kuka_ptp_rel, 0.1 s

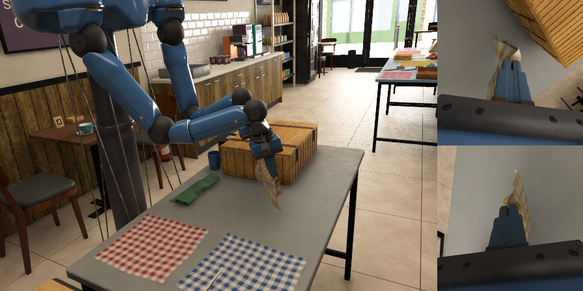R joints -19 29 79 5 -94 -108, 616 -17 970, 19 15 -97, -78 -58 -24, 2. L joints -15 7 110 -11 -108 -40, 491 145 969, 20 14 -97, 75 62 24, 2. Torso joints 764. Base. Camera 993 -974 1451, -49 80 -34, 87 49 -7

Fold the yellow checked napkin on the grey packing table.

R: PTP_REL {A1 0.45, A2 -1.53, A3 1.79, A4 0.66, A5 0.59, A6 -0.82}
R: GRIP(4.1)
L: PTP_REL {A1 -1.09, A2 -1.11, A3 0.63, A4 -0.96, A5 0.92, A6 0.78}
L: GRIP(0.0)
